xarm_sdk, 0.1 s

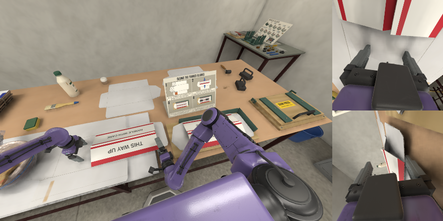R 399 -57 893, 97 13 -20, -20 1 -98, 94. L 506 399 861, 0 0 -100, -100 4 0, 93. Base. Head -17 50. Camera 121 -24 1545, 62 -19 -76, -29 -96 0
right.set_servo_cartesian([399.5, -57.3, 892.6, -101.3, 2.0, -82.7])
right.set_gripper_position(847)
left.set_servo_cartesian([506.5, 399.1, 861.0, -179.9, 0.0, -92.3])
left.set_gripper_position(845)
base.move(0.0, 0.0, 0.0)
head.move(-16.9, 49.9)

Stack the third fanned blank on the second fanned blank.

right.set_servo_cartesian([408.4, -55.0, 897.0, -101.6, 2.0, -82.6])
left.set_servo_cartesian([505.8, 400.5, 852.8, -180.0, 0.0, -92.4])
left.set_gripper_position(846)
